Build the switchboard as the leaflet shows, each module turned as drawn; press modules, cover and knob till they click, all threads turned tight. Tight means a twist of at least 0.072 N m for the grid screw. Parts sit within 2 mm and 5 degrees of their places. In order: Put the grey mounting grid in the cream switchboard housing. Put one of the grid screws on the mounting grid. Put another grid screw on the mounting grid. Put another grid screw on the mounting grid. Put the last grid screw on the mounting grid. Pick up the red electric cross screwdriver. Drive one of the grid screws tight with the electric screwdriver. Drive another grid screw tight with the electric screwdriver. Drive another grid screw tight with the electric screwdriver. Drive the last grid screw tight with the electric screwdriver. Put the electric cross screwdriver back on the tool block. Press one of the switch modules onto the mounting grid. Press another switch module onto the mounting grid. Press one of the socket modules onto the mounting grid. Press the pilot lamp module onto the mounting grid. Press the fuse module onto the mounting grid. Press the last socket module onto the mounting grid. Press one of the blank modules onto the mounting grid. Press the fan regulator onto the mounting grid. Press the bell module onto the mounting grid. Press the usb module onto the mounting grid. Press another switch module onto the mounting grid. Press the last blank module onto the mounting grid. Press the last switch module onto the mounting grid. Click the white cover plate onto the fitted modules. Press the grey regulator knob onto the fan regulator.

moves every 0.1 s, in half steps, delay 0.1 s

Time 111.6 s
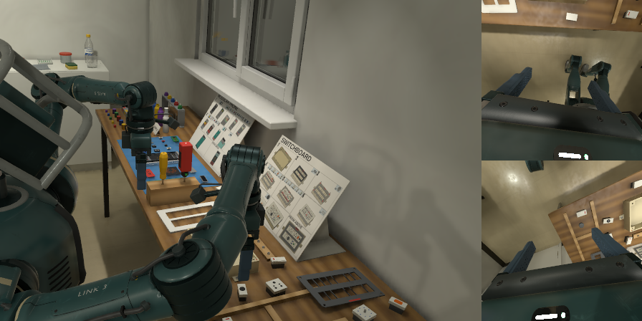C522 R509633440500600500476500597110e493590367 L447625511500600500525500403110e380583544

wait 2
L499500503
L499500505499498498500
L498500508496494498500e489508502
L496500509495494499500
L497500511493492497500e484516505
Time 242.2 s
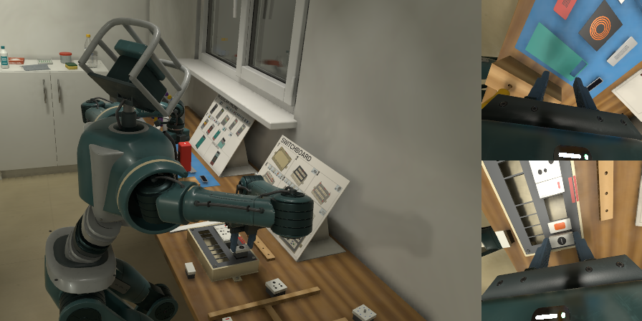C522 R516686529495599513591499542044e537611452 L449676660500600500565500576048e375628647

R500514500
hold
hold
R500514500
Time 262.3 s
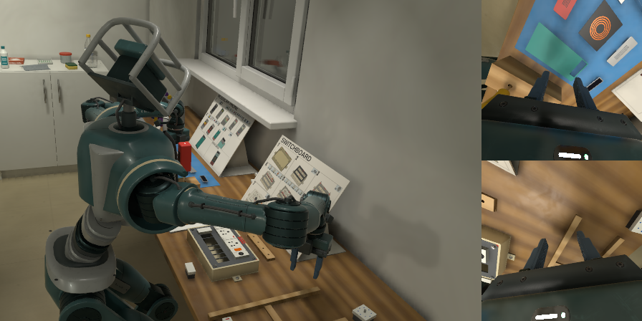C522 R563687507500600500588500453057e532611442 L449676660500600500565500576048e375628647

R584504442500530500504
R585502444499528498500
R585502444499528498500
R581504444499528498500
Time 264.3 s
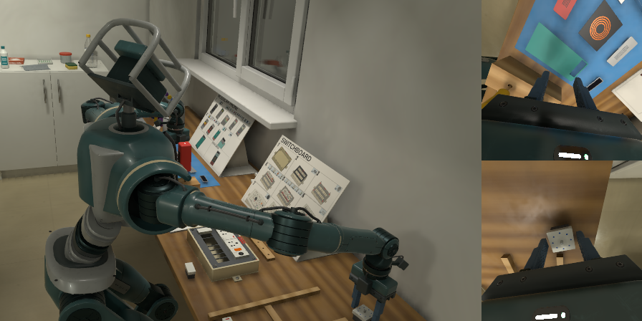C522 R599697483500600500560500420054e536620448 L449676660500600500565500576048e375628647

hold
hold
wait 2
R500486500
R497472502
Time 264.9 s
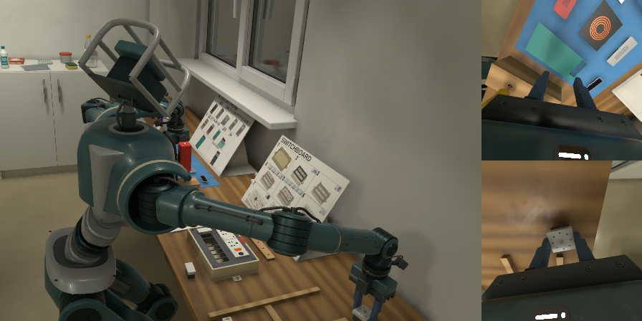C522 R599697483500600500560500420044e536619448 L449676660500600500565500576048e375628647

R474468515501492502500
R452472529501482502500e487472475
R438478537500476500500
R428482543500474500500
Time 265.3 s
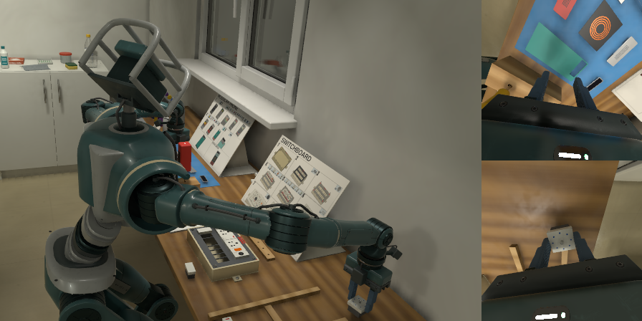C522 R594691486500600500565500424044e534615444 L449676660500600500565500576048e375628647

R418486547499470503500
R413484553501468502500
R409484555501468502500
R411484554501466502500
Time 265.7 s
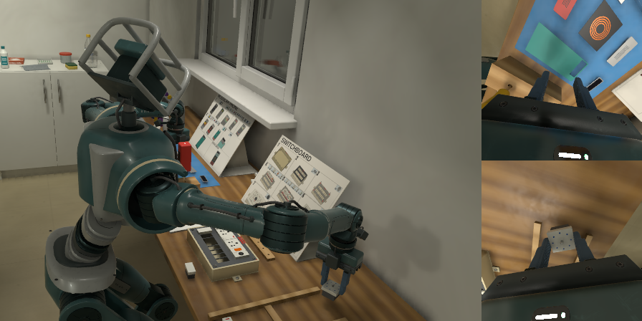C522 R576687496500600500581500441044e531612439 L449676660500600500565500576048e375627647

R411486554501466502500e500486504
R409484555500466500500e505480516
R409484555500468500500
R409486555499468503500
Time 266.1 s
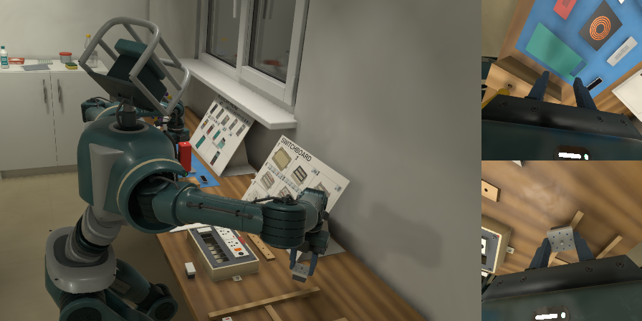C522 R556684508501600500593499464044e531608440 L449676660500600500565500576048e375627647

R411486554499466503500
R411484554501466502500
R409484555501466502500e517480551
R409484555500466500500e518478564
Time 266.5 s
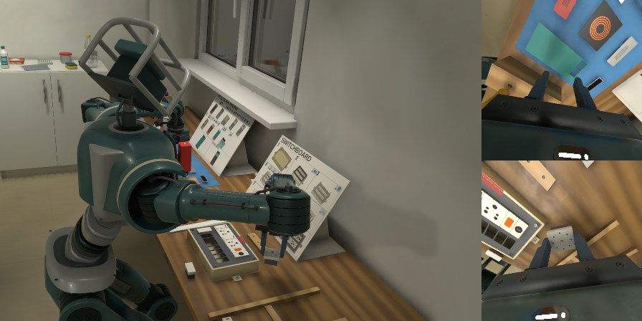C522 R536681520500600500599500489044e534606447 L449676660500600500565500576048e375628647

R411484554500468500500e516478570
R411486554501468502500e513480576
R409488555501466502500
R409490555501466502500
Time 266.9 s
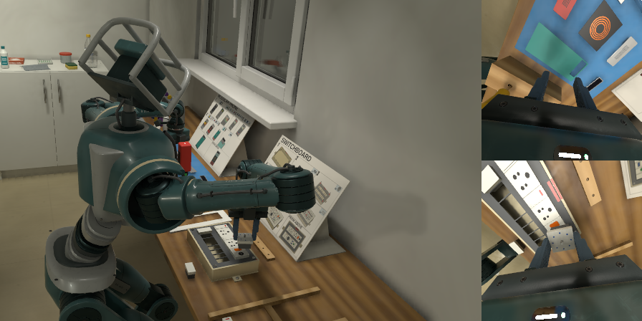C522 R513677534500600500598500518044e538600469 L449676660500600500565500576048e375628647

R411500554501468502500
R419514548500470500500
R447530532502480499500
R474536515503490501500
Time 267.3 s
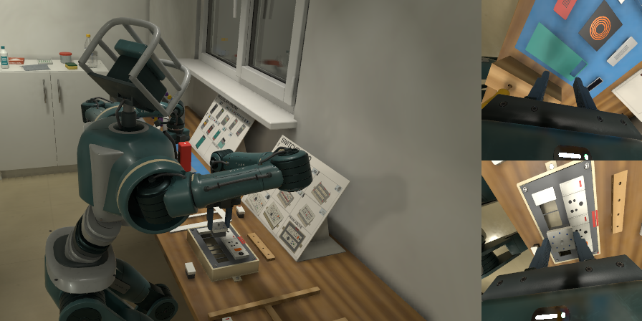C522 R496677544500600500592500539044e538600486 L449676660500600500565500576048e375628647

R493524504
R498508501
L500500500
hold
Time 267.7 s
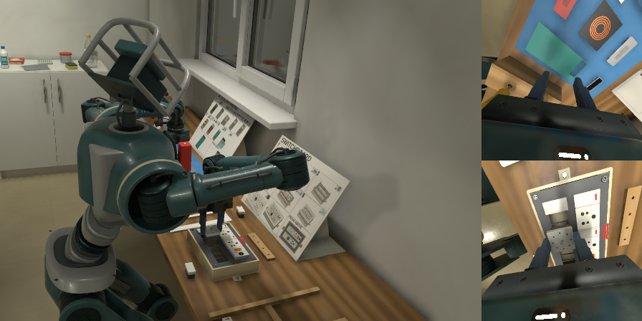C522 R492683546500600501590500543044e538603491 L449676660500600500565500576048e375628647

R502502499e498494501
R502512499498500501500
R502524499497502499500
R502528499
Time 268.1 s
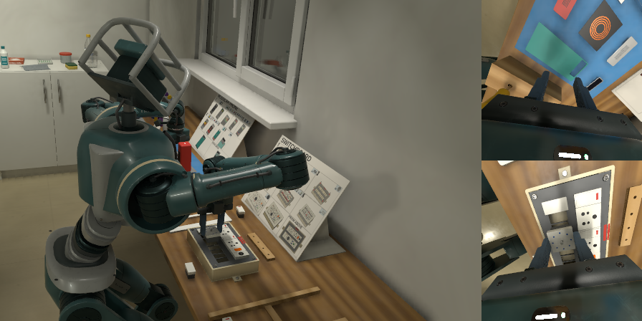C522 R493685546500600500591500543044e538603491 L449676660500600500565500576048e375628647

R500524500500500500500
R500516500
hold
hold
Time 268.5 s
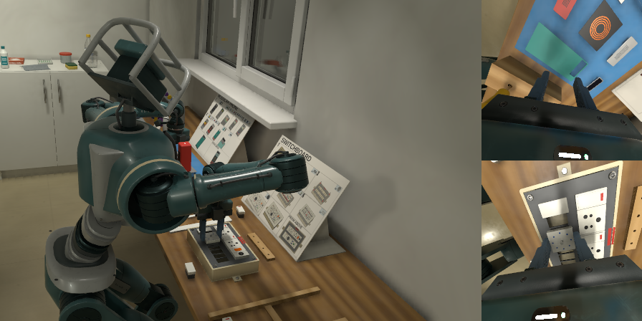C522 R493689546500600500591500542044e538606493 L449676660500600500565500576048e375628647

hold
R502508499
R502520499
R502524499
R502522499
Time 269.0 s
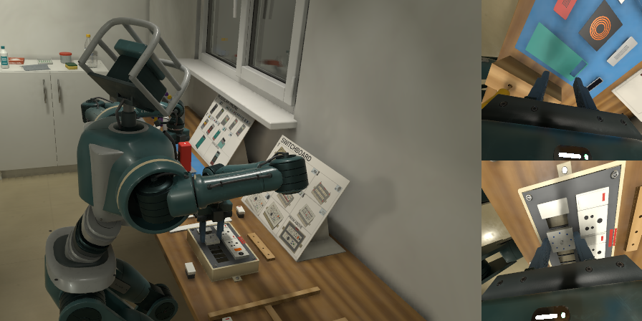C522 R493691546500600500591500542044e539607493 L449676660500600500565500576048e375628647

R502522499
hold
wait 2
R502510499
R502498499
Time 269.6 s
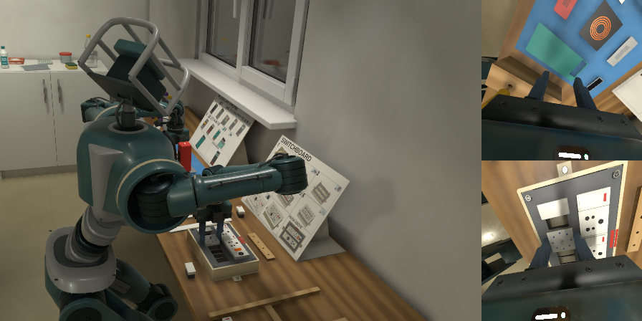C522 R493691546500600500591500542044e539607493 L448676660500600500565500576048e375627647

R502496499
hold
hold
hold
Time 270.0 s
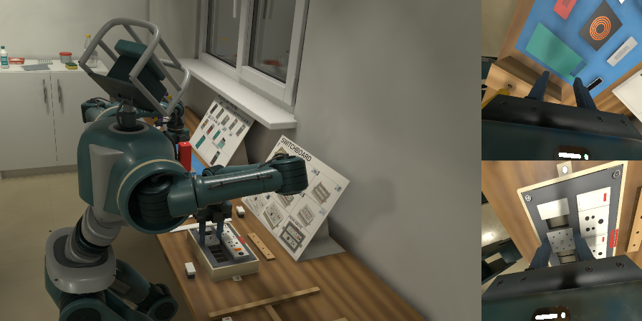C522 R493691546500600500591500542044e539607493 L449676660500600500565500576048e375628647

R502496499498500501510
R502496499498500501504
hold
hold
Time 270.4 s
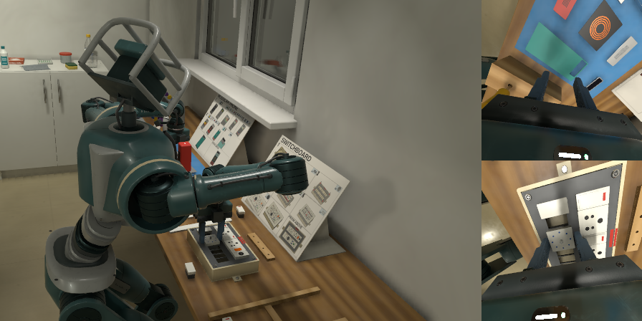C522 R493691546500600500591500542048e539607493 L449676660500600500565500576048e375628647

R500498500
R500486500
R502474496
R516470476
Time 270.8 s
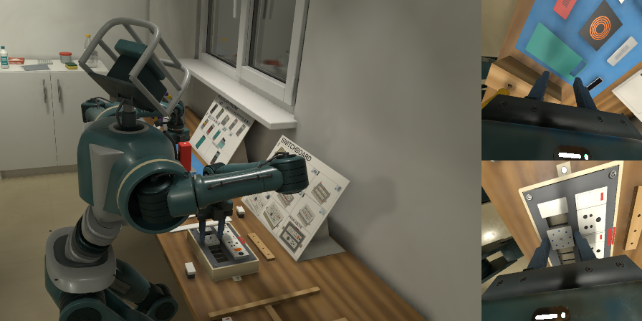C522 R493688546500600499591500542048e538606493 L449676660500600500565500576048e375628647

R533472454e504476430
R547478442e504480406
R550482432e498488396
R557484424500500500500
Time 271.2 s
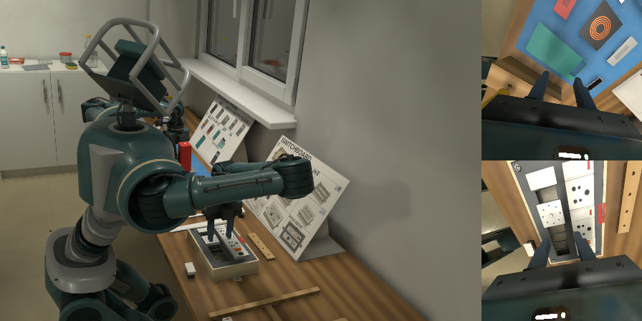C522 R501683535500600500591501542048e539602478 L449676660500600500565500576048e375628647

R561482419
R563482415
R563484415
R563484415e447516385
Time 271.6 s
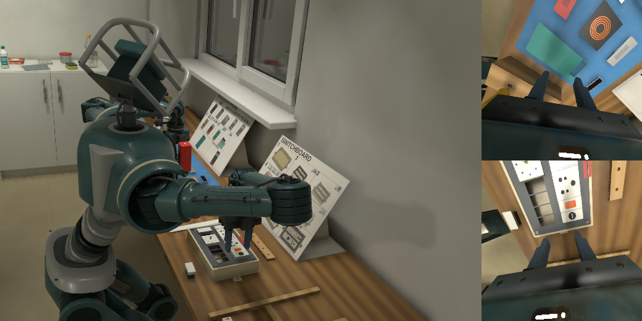C522 R515679517500600500591500542048e534603450 L449676660500600500565500576048e375628647

R565484414e440518396
R565486414
R563490418
R548500436
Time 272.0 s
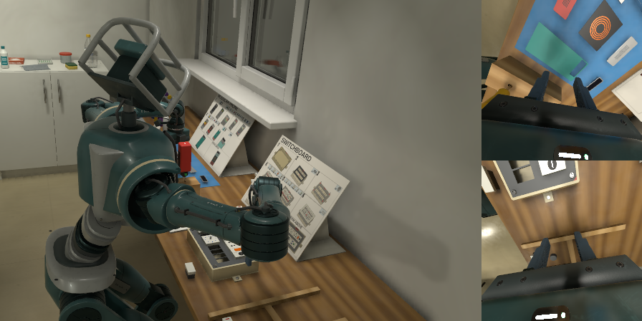C522 R529675498500600500591500542048e521608426 L449676660500600500565500576048e375628647

R533506457
R518506480
R506502494500500500500
hold
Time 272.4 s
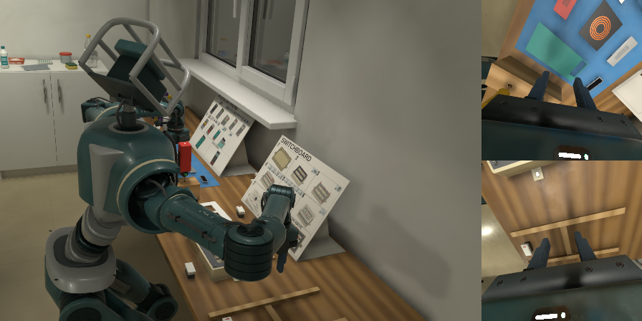C522 R535676490500600500591500542048e514613418 L449676660500600500565500576048e375628647

hold
hold
B500502500
B500505500
B500509500
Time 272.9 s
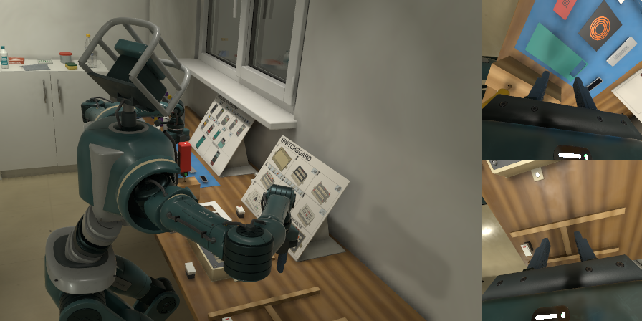C522 R535676491500600500591500542048e514613418 L448676660500600500565500576048e375628647

B500512500
B500516500
B500519500
B500522500
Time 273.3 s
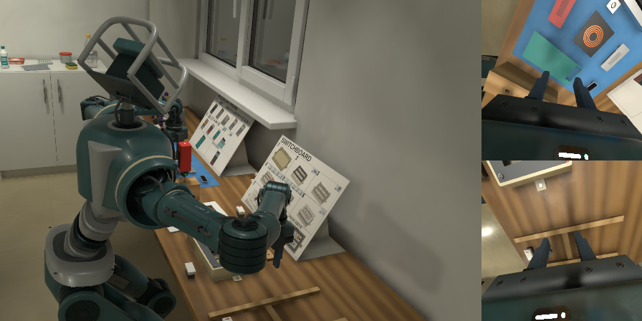C522 R532676496500600500591500542048e511613423 L446676666500600500565500576048e373628652

B500525501
B500527501
B500530500
B500532500
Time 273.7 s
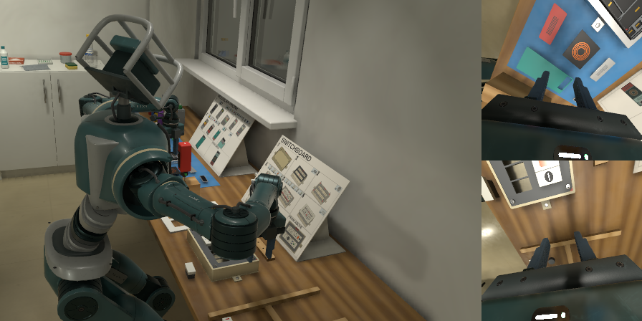C522 R527676507500600500591500542048e507613433 L441676676500600500565500576048e368628661

B500534500
B500535501
B500536501
B501537500
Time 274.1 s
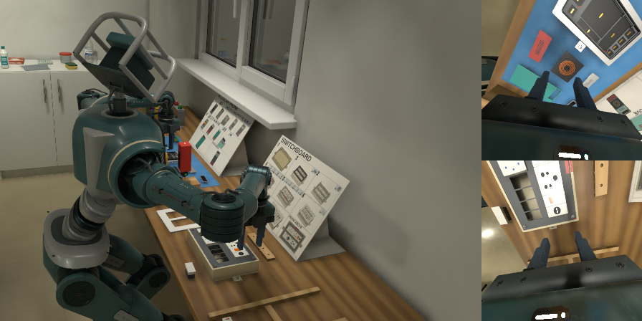C522 R521676521500600500590500543048e501613447 L434676690500600500565500576048e362628675

B501538500
B500538500
B500537501
B500537501
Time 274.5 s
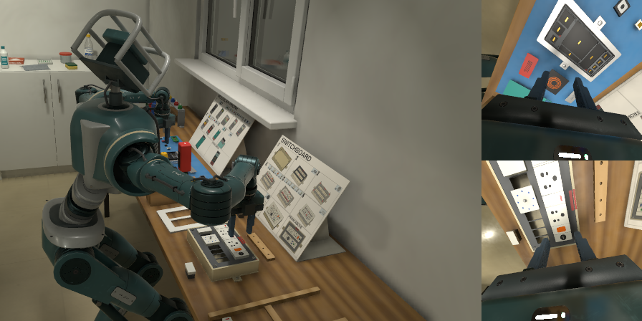C522 R513676538500600500590500543048e493613466 L426676707500600500564500576048e353628694

B500536500
B500535500
B500533500
B500531500
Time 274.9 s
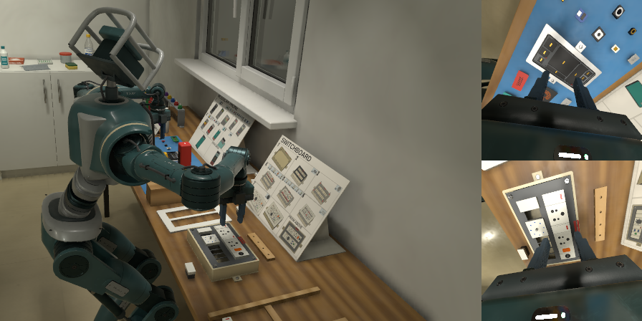C522 R507676551500600500590500543048e488613477 L420676720500600500564500577048e348628705

B500529500
B500527501
B500524501
B500521500
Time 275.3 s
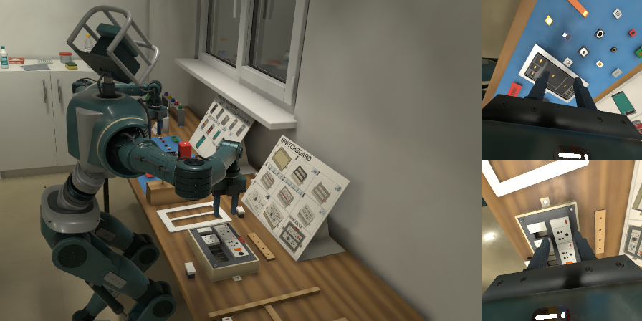C522 R502676563500600500590500543048e482613489 L415676732500600500564500577048e342628717

B500518500
B500515500
B500511500
B500508500
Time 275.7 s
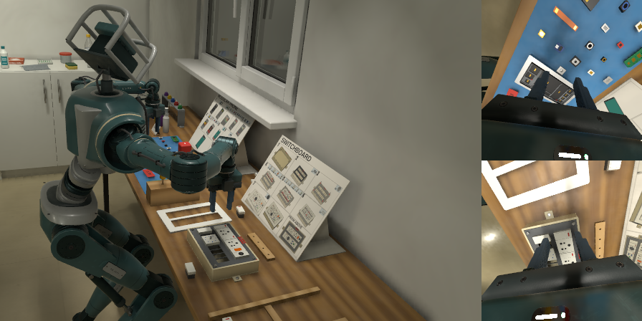C522 R499676569500600500590500543048e479613497 L412676738500600500564500577048e338628724

hold
hold
hold
hold
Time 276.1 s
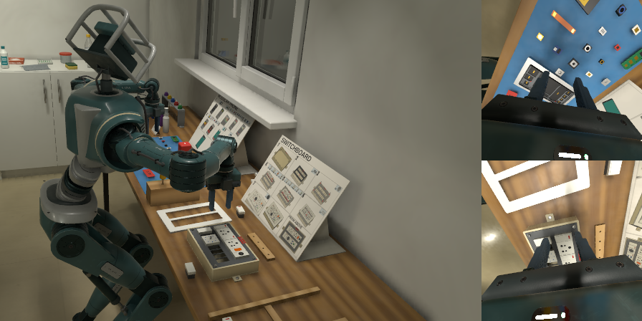C522 R498676570500600500590500543048e478613498 L411676739500600500564500577048e338628726

hold
R504502523501512497500
R511506549501526495500
R516510572502540492500
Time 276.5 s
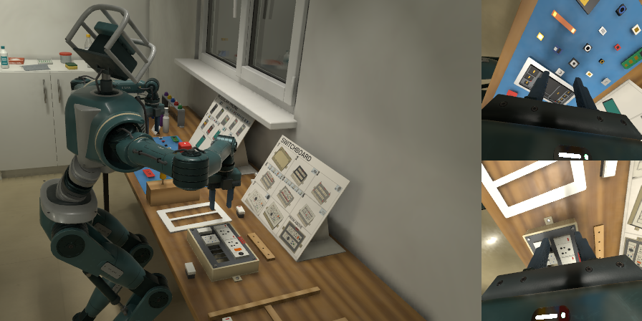C522 R499676574501600501593499537048e479612500 L411676739500600500564500577048e338628726

R520510588504550488497
R521510597506552487500
R520512600507554489500e553474596
R523512600510554489500
